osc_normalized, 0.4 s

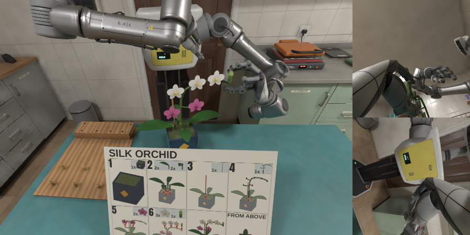R 369 91 351, -12 60 -79, -98 -17 2, 14, tips 15 29 134, 16 72 136, 6 47 80, -11 44 71. L 485 180 308, -11 -99 11, -18 -9 -98, 61, tips 12 -7 133, 25 -72 134, 7 -97 136, -11 -47 61. Base. Camera 1025 -40 593, -78 4 -63, 8 100 -5

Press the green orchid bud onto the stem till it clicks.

[0.000, 0.000, 0.000, 0.000, 0.000, 0.000, 0.74, 0.000, 0.000, 0.000, 0.000, 0.000, 0.000, 0.000, 0.000, 0.000, 0.000, 0.000, 0.000, 0.000, 0.000, 0.000, 0.000, 0.000, 0.000, -0.06, 0.006, -0.011, 0.003, 0.000, 0.000, 0.000, 0.000, 0.006, -0.002, 0.000, 0.000, 0.000, 0.000, 0.000, 0.000]
